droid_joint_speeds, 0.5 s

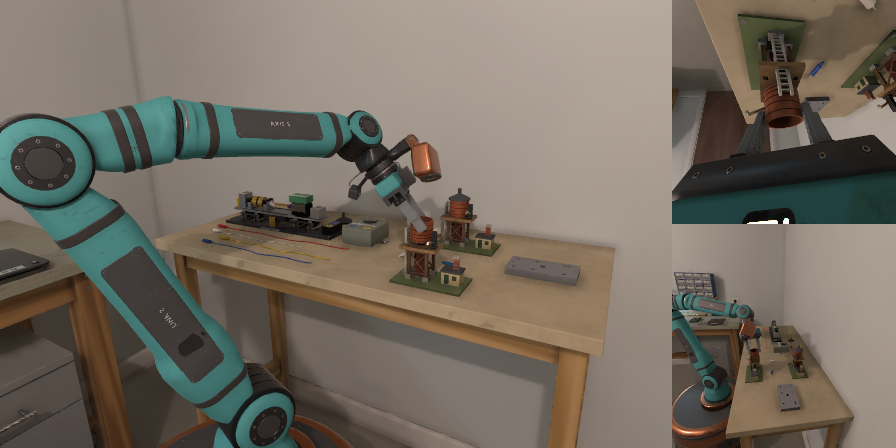R joints 9 -31 127 -31 62 59, 412 -156 128, 32 -51 -80, 85 53 0, 47. Camera -340 -675 396, 67 69 -28, 71 -70 -3

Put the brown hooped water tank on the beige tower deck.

[0.01, 0.00, 0.01, 0.00, -0.01, 0.00, 0.66]
